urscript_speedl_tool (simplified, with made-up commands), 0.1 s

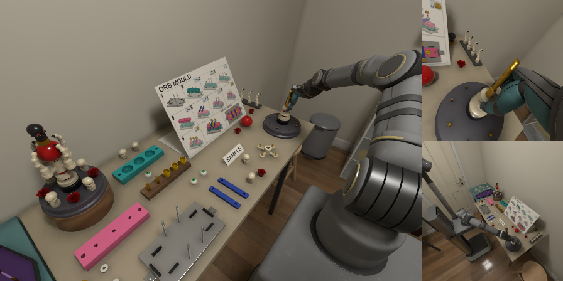R 339 490 824, -31 95 2, 10 1 100, 16, tips 12 20 104, 12 59 105, 6 38 54. Base. Camera 1400, 0 64 77, 100 0 0

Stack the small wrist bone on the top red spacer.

speedl(in_tool([0.000, 0.000, 0.000, 0.00, 0.00, 0.00]), a=5)
rq_move(205)
set_thumb([0.000, -0.031, 0.000])
set_index([0.001, 0.030, 0.000])
set_middle([0.000, 0.000, 0.000])
set_base([0.000, 0.000, 0.00])
